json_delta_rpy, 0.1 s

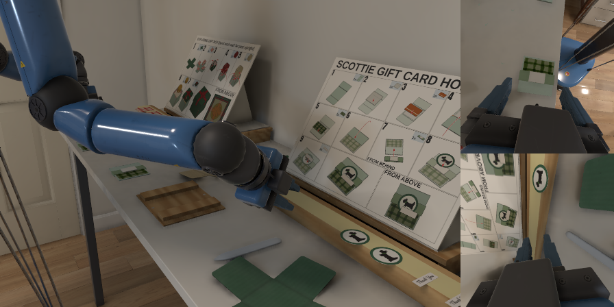R 312 -621 108, 78 -9 -62, -63 -2 -78, 26. L 482 214 62, -23 -52 -82, -92 40 0, 94. Base. Camera -313 -957 452, 75 56 -35, 60 -80 -1

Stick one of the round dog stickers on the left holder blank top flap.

{"right": {"position": {"x": -4.7, "y": -25.9, "z": -4.5}, "rotation": {"roll": 1.1, "pitch": -1.6, "yaw": -5.5}}}
